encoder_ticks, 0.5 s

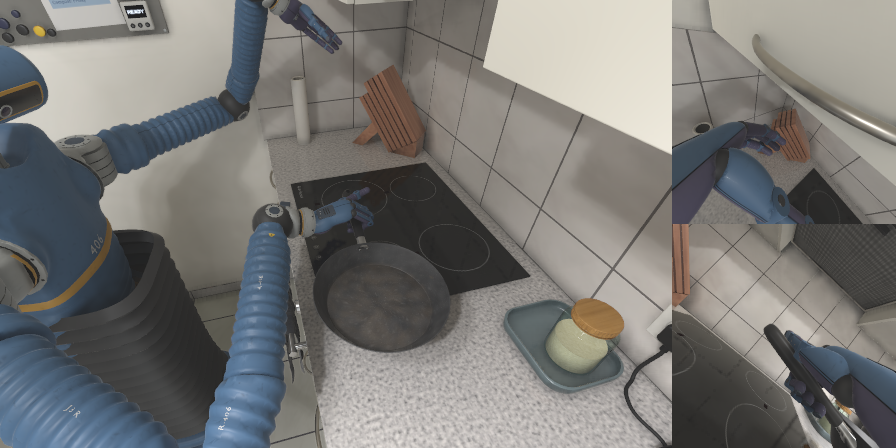R joints 85 41 -79 125 9 -77 84, 751 -47 85, 64 14 -76, 76 3 65, 0, tips 64 115 88, 21 42 82, 5 40 84, -11 36 80. L joints 91 47 -33 107 48 -116 124, 752 362 431, 68 -42 -60, -31 -91 29, 116, tips 15 27 139, 23 -111 142, 6 -111 142, -11 -111 137. Torso joints 267. Camera 601 -664 634, 10 76 -64, 99 -16 -3
3015,2517,1145,3474,2148,1169,3008,0,64,115,88,21,42,82,5,40,84,-11,36,80,3086,2578,1670,3261,2599,731,3454,116,15,27,139,23,-111,142,6,-111,142,-11,-111,137,267

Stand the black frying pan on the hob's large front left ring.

3034,2361,1123,3407,2141,1124,2991,0,72,111,90,22,44,81,5,41,83,-11,38,78,3086,2577,1671,3262,2600,731,3454,116,15,27,139,23,-111,142,6,-111,142,-11,-111,137,268
